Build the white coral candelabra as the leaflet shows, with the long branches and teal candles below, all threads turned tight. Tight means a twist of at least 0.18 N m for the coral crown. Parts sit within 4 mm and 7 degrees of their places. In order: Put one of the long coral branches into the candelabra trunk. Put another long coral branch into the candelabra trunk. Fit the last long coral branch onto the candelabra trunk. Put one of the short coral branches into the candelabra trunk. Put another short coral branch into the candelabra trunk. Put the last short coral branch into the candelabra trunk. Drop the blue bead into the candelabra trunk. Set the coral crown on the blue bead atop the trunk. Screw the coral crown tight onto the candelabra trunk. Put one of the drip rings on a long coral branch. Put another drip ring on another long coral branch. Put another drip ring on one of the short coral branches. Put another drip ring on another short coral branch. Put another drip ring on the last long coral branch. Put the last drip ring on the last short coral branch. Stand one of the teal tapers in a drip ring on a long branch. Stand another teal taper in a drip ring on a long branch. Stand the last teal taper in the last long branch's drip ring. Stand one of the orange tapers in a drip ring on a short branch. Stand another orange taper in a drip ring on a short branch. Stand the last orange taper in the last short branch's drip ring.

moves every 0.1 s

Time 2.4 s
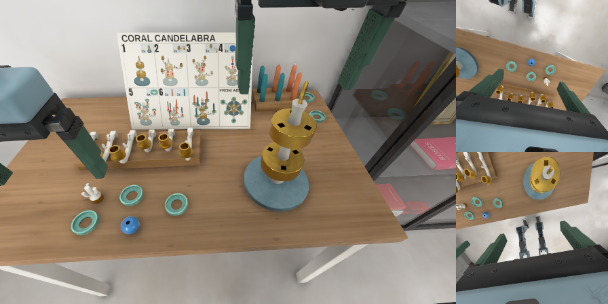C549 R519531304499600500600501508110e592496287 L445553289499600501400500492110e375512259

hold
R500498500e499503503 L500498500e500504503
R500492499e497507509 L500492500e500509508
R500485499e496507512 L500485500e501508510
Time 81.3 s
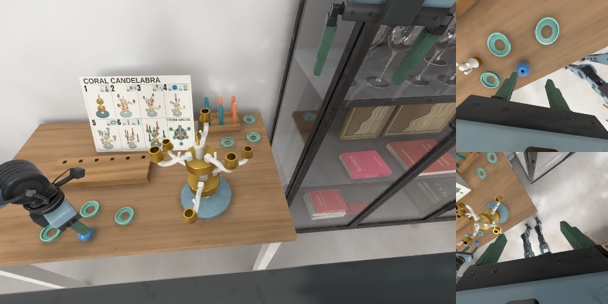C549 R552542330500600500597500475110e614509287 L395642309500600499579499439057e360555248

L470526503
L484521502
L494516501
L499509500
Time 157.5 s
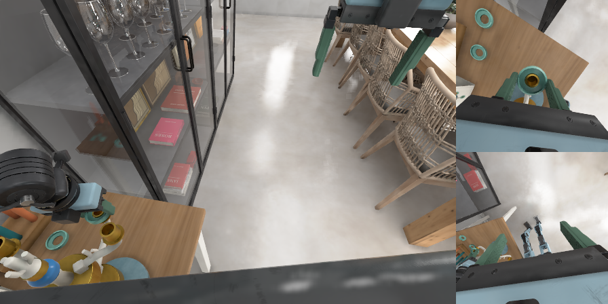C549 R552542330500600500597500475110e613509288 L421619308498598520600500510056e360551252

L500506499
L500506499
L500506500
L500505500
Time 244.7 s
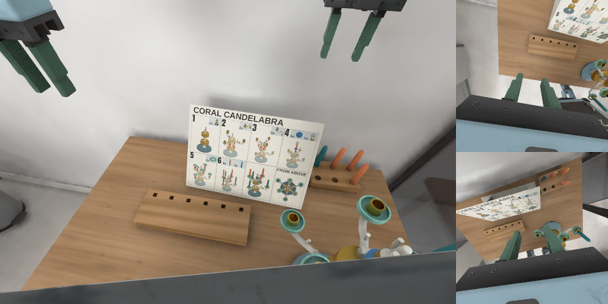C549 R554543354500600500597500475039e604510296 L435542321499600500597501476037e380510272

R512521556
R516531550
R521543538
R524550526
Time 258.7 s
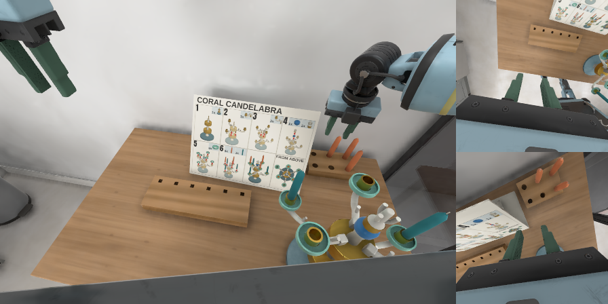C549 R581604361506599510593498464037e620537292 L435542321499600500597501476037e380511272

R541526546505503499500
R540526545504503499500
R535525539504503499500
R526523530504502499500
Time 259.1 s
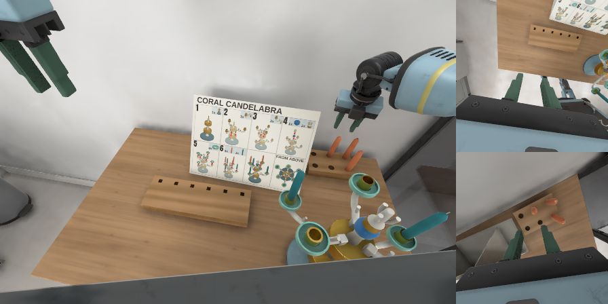C549 R597615380507599515592499460037e612545298 L435542321499600500597501476037e380510272

R516520519
R507518509
R501512503
R500506501
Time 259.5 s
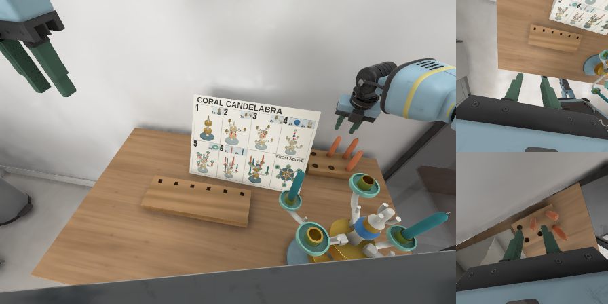C549 R602622385508598517591500459037e608549301 L435542321499600500597501476037e380510272

hold
hold
hold
R500509500
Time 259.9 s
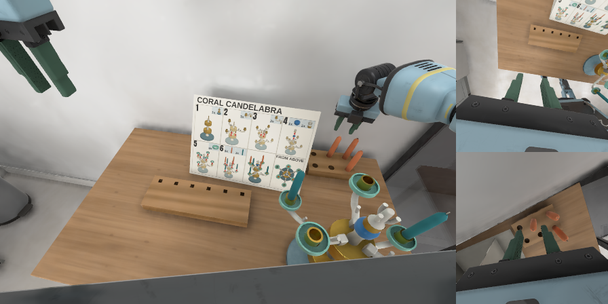C549 R602622385508598517591500459037e608550301 L435542321499600500597501476037e380510272

R500519500
R500532500
R500538501501501500500
R500538500
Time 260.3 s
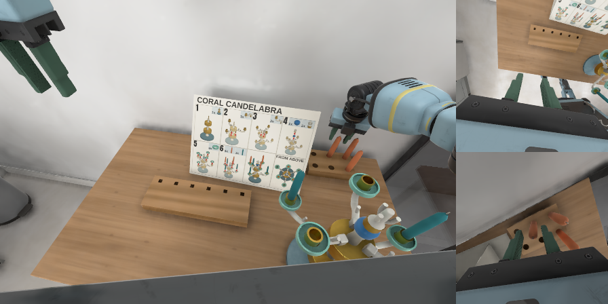C549 R602637385508598518591500459037e604556302 L435542321499600500597501476037e380511272

R500532500501500499500
R500523500
R500516500
R500508501
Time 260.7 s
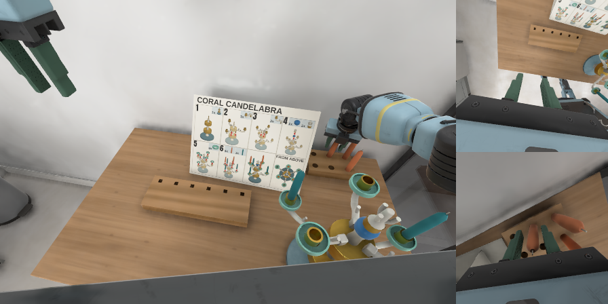C549 R602646385509598518591499459037e600563303 L435542321499600500597501476037e380510272

hold
hold
hold
hold
R500500500500500500475
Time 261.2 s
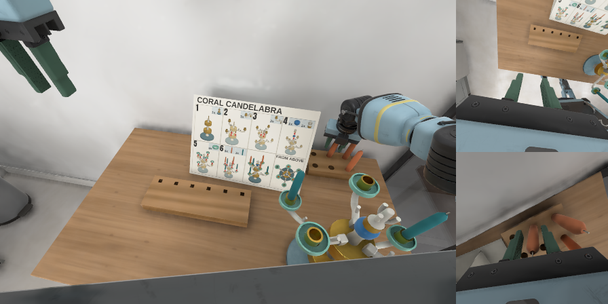C549 R602646385509598518591499459035e599564303 L435542321499600500597501476037e380510272

hold
hold
hold
R500498500
R500491500
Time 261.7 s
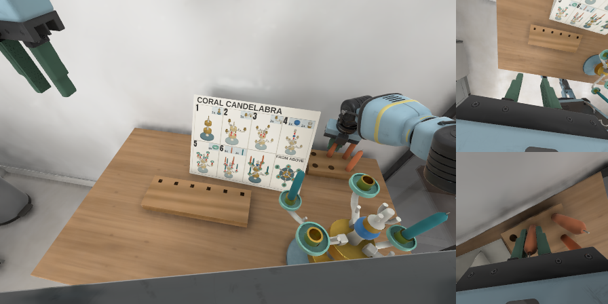C549 R602646385509598518591499459017e599563303 L435542321499600500597501476037e380510272

R500481500
R500473499
R499469497e517476496
R496463489e525471490
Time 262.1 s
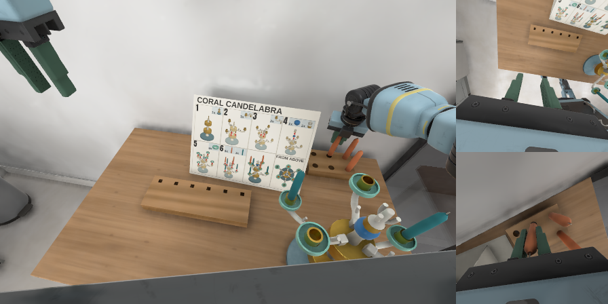C549 R602635385509598519591500459017e605556302 L435542321499600500597501476037e380510272

R493459479e532469483
R490457470
R487461461
R484461457
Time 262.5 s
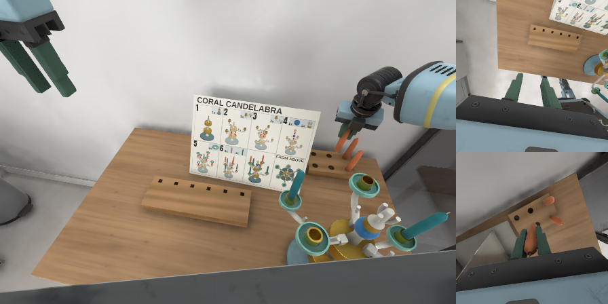C549 R597618373509598519591500459017e619544293 L435542321499600500597501476037e380511272

R483459455
R483458453
R483457452499500501500
R483457452
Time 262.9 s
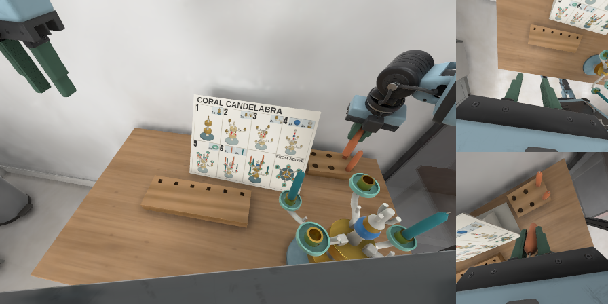C549 R590600353509598519591500459017e630536280 L435542321500600500597501476037e380511272

R483457453
R483458453e512488479
R483458454e509487482
R483458453e507488484
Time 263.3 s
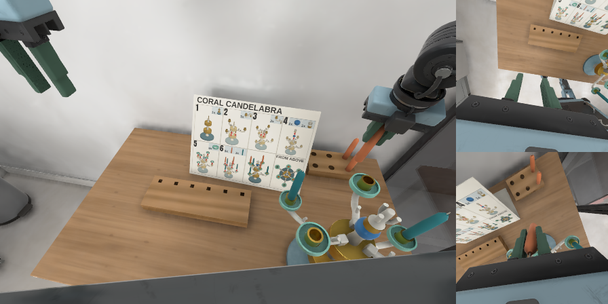C549 R583582332508598519591500459017e636532270 L435542321499600500597501476037e380511272

R483457454
R485465458
R487476466
R491490477
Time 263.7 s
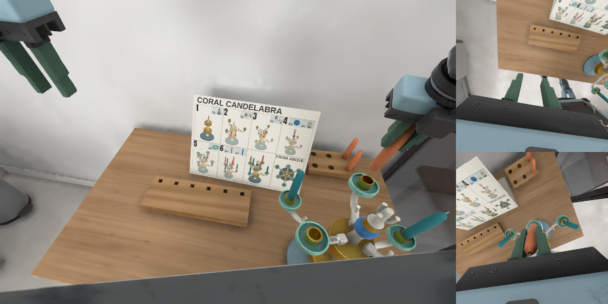C549 R577568315508598518591500459017e638528266 L435542321499600500597501476037e380511272

R495503488500500501500
R499509496
R500506499
hold
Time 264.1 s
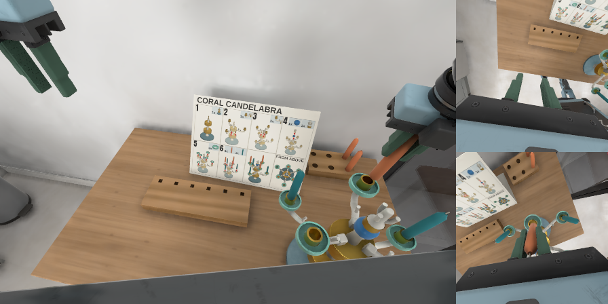C549 R575570312508598518591501459017e638529265 L435542321499600500597501476037e380511272

hold
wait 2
R500502501499500500500
R499504502
R499505503498500500500
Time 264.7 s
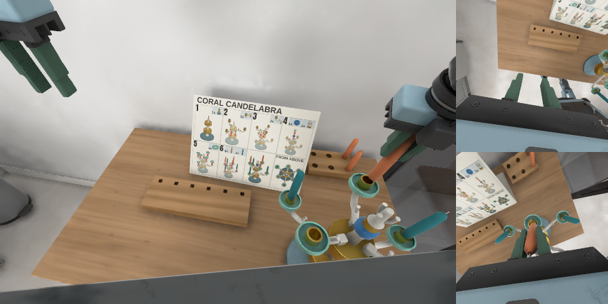C549 R575570312508598518591500459017e638529266 L435542321499600500597501476037e380511272

R499505503498500501500
R499505502
R500504501499500501500
R500503501
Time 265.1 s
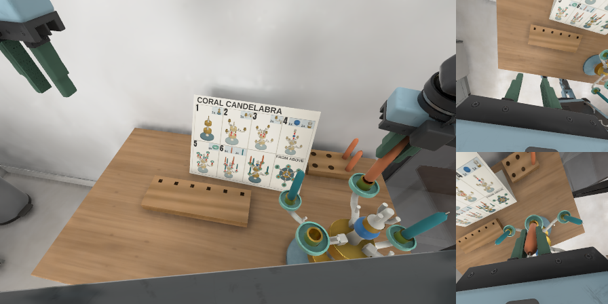C549 R575573313506599515591500459017e638530266 L435542321499600500597501476037e380511272

R500503500
R499503500
R500503500
R500504500
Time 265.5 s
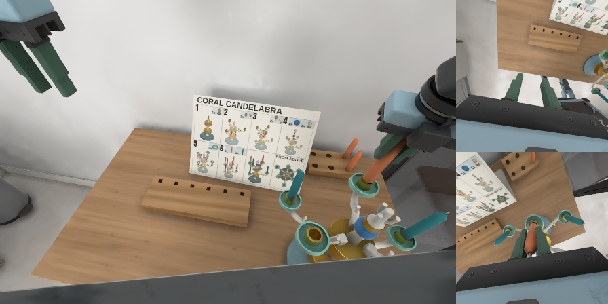C549 R575574313506599515591500459017e638530266 L435542321499600500597501476037e380511272

R500504500
R500505500
R500506499
R499506498
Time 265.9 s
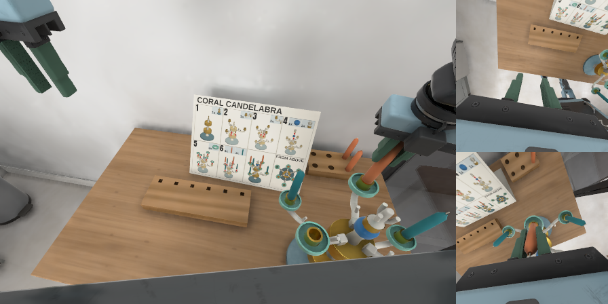C549 R575576313506599515591501459017e638531266 L435542321499600500597501476037e380511272

R499505498
R500505499
R500506500
R500506500
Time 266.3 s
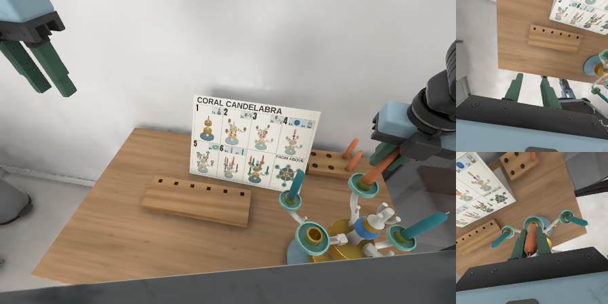C549 R575578313506599515591500459017e638532266 L435542321499600500597501476037e380511272

R500504500
hold
hold
R500500499500500500520
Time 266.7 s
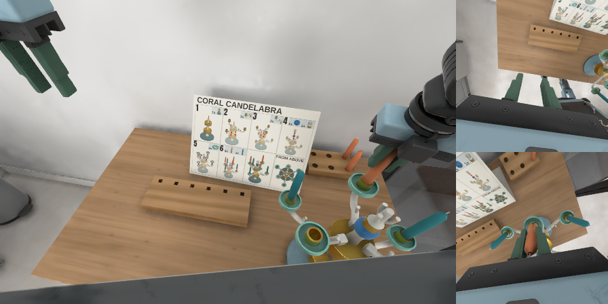C549 R575579313506599515591501459017e638532266 L435542321499600500597501476037e380511272

hold
R500500500
hold
hold
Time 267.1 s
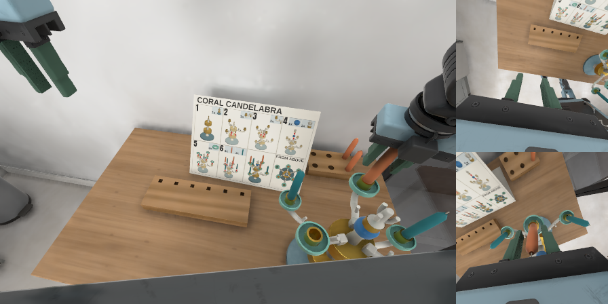C549 R575579313506599515591501459037e638532266 L435542321499600500597501476037e380511272

R500495500
R500486500e499493500
R500476500e497489501
R500469500e497487501
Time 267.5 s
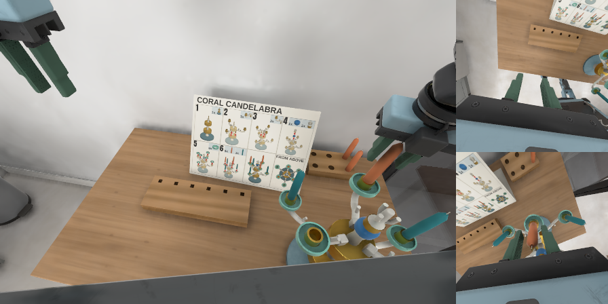C549 R575574312506599515591501459037e638529266 L435542321499600500597501476037e380511272

R501459503
R503451506500501499500
R510469517501502499500
R519504532502503498500
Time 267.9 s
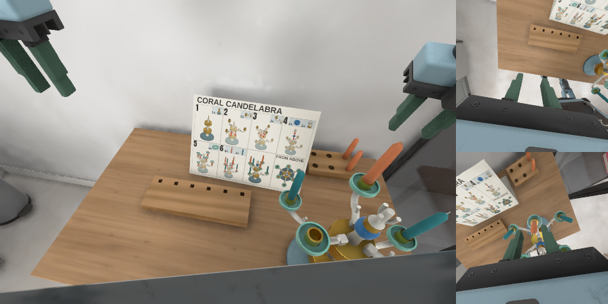C549 R577557316507598516591500458037e636524267 L435542321499600500597501476037e380510272

R526531542502505498500
R527539544502505498500e500511505
R527541543503505498500
R526541543504505497500
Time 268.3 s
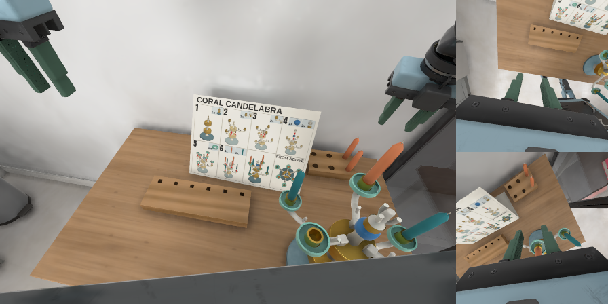C549 R586569331510598517588499452037e636528269 L435542321499600500597501476037e380510272

R526541543504504497500
R526541543504504498500
R526541542504504498500
R526541542503505498500
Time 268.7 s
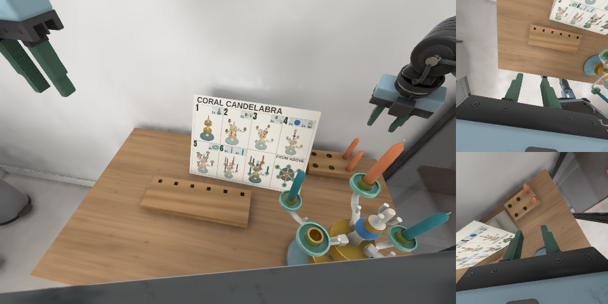C549 R599588352515596521584499446037e633533275 L435542321499600500597501476037e380510272

R526541543504505498500
R525541543504504497500e483510523
R525540542504504497500
R525538541504504498500
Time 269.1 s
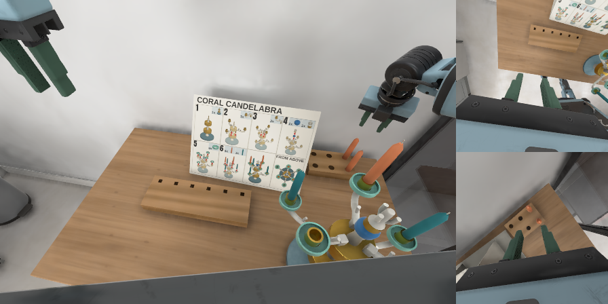C549 R610605370520595524580499440037e626538286 L435542321499600500597501476037e380510272

R521536534503503499500
R515531526503502499500
R509525516
R505520507
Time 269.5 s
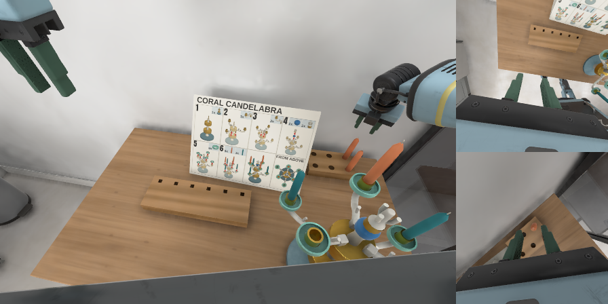C549 R617618382522594526578500437037e618546294 L435542321499600500597501476037e380510272

R501513502501500499500
hold
hold
hold
hold
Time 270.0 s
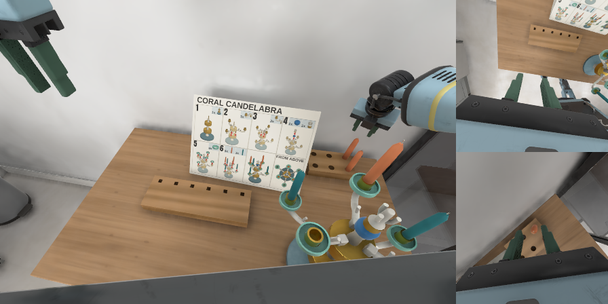C549 R617621382523593527578499437037e617547294 L435542321499600500597501476037e380510272

R500510500
R500520500
R500532500
R500537501500500501500
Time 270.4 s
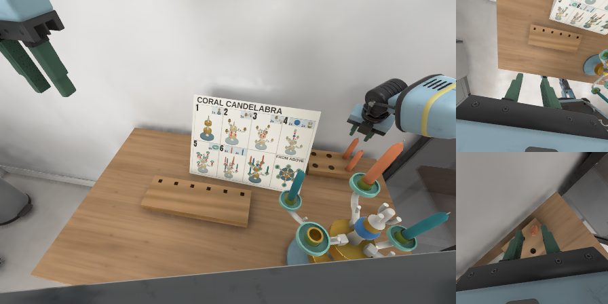C549 R617629382523594527578499437037e615551296 L435542321499600500597501476037e380510272

R500538501
R499532501
R500524500
R500515499
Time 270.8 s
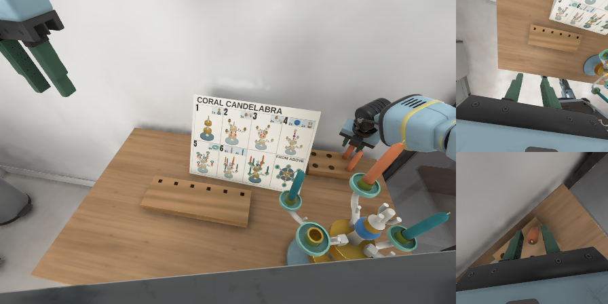C549 R617643382522594527577500437037e610559298 L435542321499600500597501476037e380510272

R500507500
hold
hold
hold
R500500500500500500475
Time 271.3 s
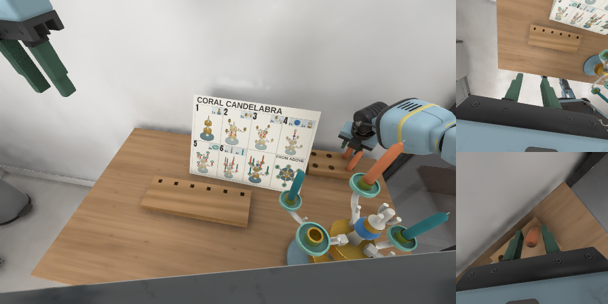C549 R617645382522594527578500437037e610561298 L435542321499600500597501476037e380510272

hold
hold
hold
hold
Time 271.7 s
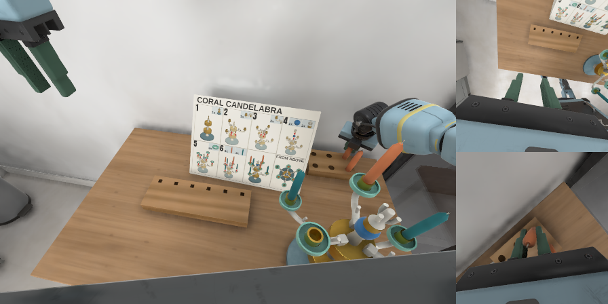C549 R617645382522594527578500437017e610561298 L435542321499600500597501476037e380510272

hold
R500495500
R500487500
R500478500
R500474499
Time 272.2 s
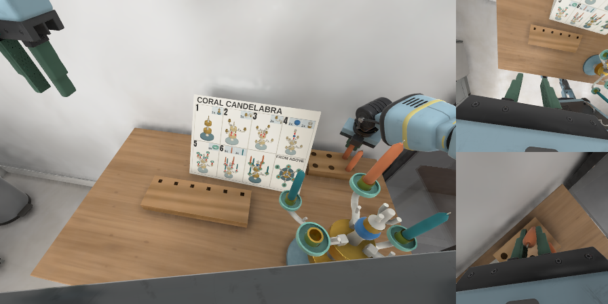C549 R617640382522594527578500437017e612557297 L435542321499600500597501476037e380510272

R505468494
R513463484499501502500
R522462472497501503500e533474474
R529468462496501504500
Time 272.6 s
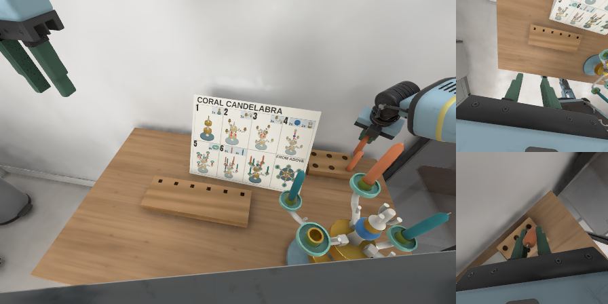C549 R622625376520594526577501436017e622548289 L435542321499600500597501476037e380510272

R533473456495501504500
R534475453495501504500
R521474455493501506500
R501474459491501508500
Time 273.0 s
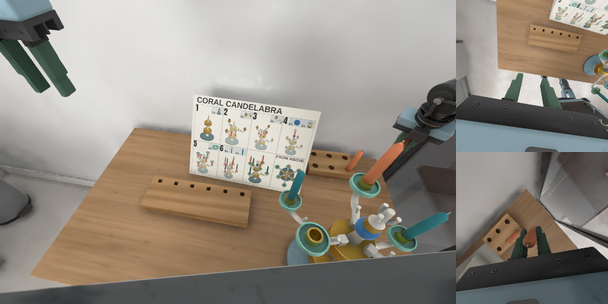C549 R634613357514597518576501435017e636543272 L435542321499600500597501476037e380510272

R476481473490502508500
R454492495491502507500
R442501512493501505500e481495531
R441506518495501504500
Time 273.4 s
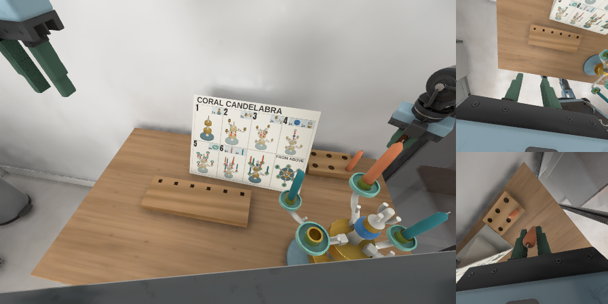C549 R618609352505600506575501434017e634541275 L435542321499600500597501476037e380510272

R449505517496501503500
R459506513497500503500
R470503510498500502500
R480502507499500502500
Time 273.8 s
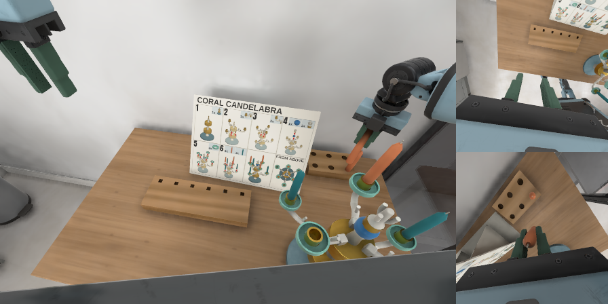C549 R600611359501600501574500433017e625542287 L435542321499600500597501476037e380511272

R487502504
R495501502
R499500501500500500500
hold
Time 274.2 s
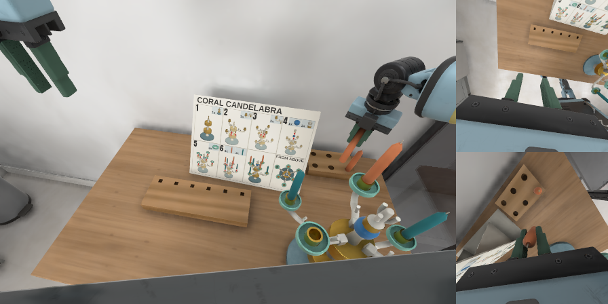C549 R596612360500600501574501433017e624542288 L435542321499600500597501476037e380511272

hold
B496501500
B485505501
B472509501
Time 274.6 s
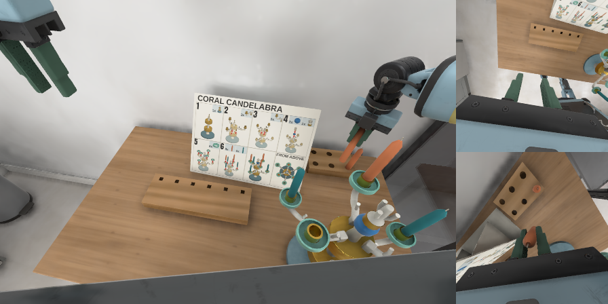C549 R596613359499600500574500433017e623542288 L435543321499600500597501476037e380510272

B466510501
B470509501
B484505501
hold
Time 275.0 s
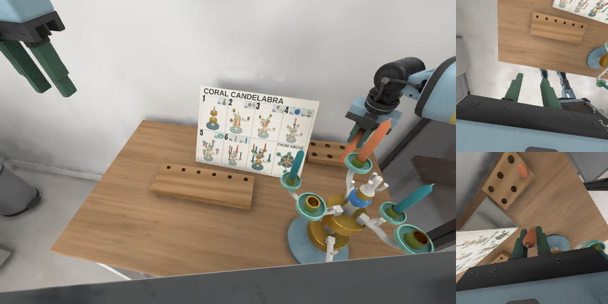C548 R597611360500600501574501433017e624542290 L435542322500600501597501476037e380511274

hold
hold
hold
hold
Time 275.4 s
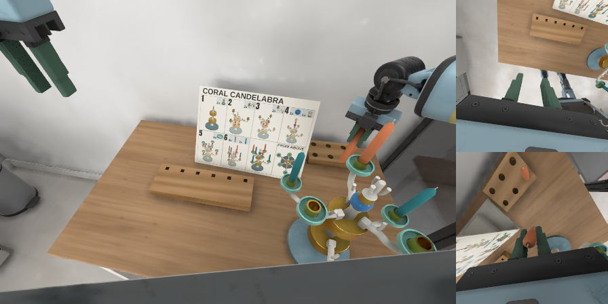C549 R596612360500600501574501433017e624542289 L435542321499600500597501476037e380511272

hold
hold
hold
hold
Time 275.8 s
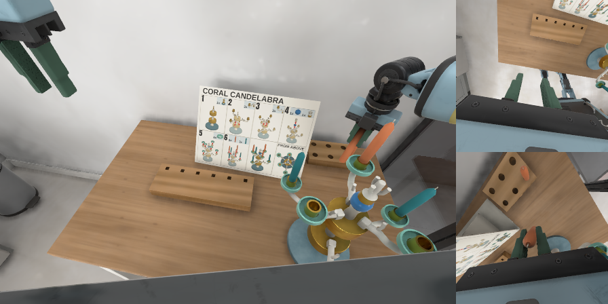C549 R596612360500600500574501433017e624542288 L435542321499600500597501476037e380511272

R494490496501500499500
R488480493501501498500
R480468489502502497500
R473458486503502497500
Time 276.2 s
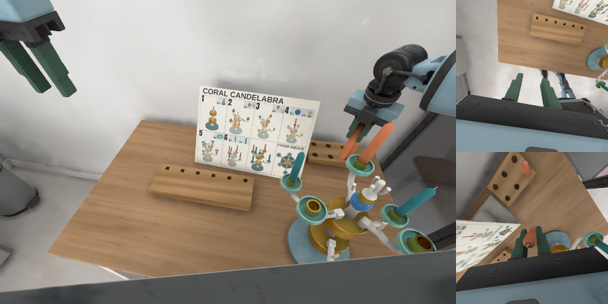C549 R590602356503600503573500432017e625539287 L435542321499600500597501476037e380511272

R469450483504502496500
R468448481503503496500
R466448480503503495500e494474501
R465449478504503495500
